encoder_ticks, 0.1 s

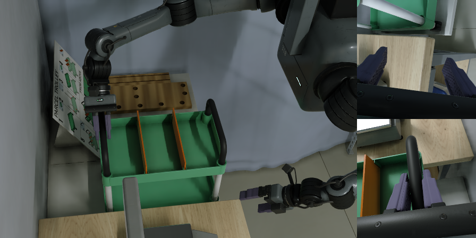R joints 74 14 -75 45 -63 25 -150, 643 1 355, 0 75 -66, 100 0 0, 23. L joints -65 -1 11 130 -33 -16 99, 191 190 186, 66 -36 -66, -69 8 -72, 94. Torso joints 588. Base. Camera 647 996 1519, -16 -66 -74, -98 17 6
2892,2213,1193,2563,1326,2330,337,23,1314,2038,2177,3532,1668,1861,3177,94,588,0,0,2048

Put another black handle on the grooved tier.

2890,2217,1194,2571,1328,2322,338,40,1313,2038,2177,3533,1668,1861,3177,94,588,0,0,2048
